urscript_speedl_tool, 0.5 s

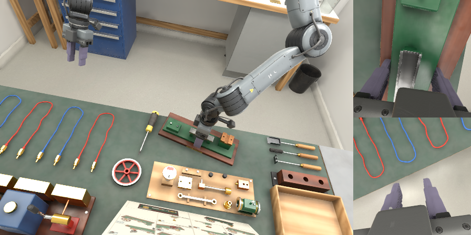R -315 567 674, -16 91 -39, -92 0 39, 40. L 199 742 475, 0 100 0, 38 0 92, 72. Base. Camera 768, 10 79 60, 99 -13 0

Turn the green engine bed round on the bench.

speedl(in_tool([0.000, 0.000, 0.000, 0.00, 0.00, 0.00]), a=5) # right
rq_move(147) # right
speedl(in_tool([-0.002, 0.002, -0.010, 0.00, 0.00, 0.13]), a=5) # left
rq_move(86) # left
set_base([0.000, 0.000, 0.000])
